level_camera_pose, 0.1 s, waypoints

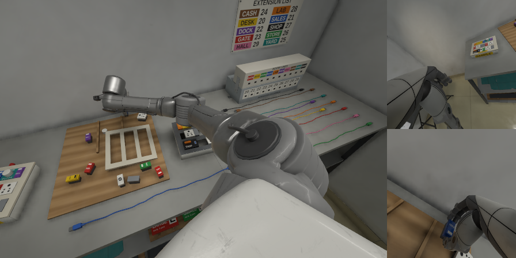R -366 570 691, 0 100 0, -30 0 96, 41, tips 14 21 134, 26 78 135, 7 78 135, -11 45 62. L -620 333 -312, 0 100 0, 79 0 -61, 104, tips 9 10 133, 25 -112 135, 6 -113 135, -11 -113 131. Base. Head -52 46. Camera 642, 0 72 69, 100 0 0
R408642423500600500470500596041t500500500i500500500m500500500r500500500 L345583172500600500579500439104t500500500i500500500m500500500r500500500 B500500500 E500500

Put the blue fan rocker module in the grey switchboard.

R409639423500600500458500591027t500511498i499494499m500494498r500501499 E501500
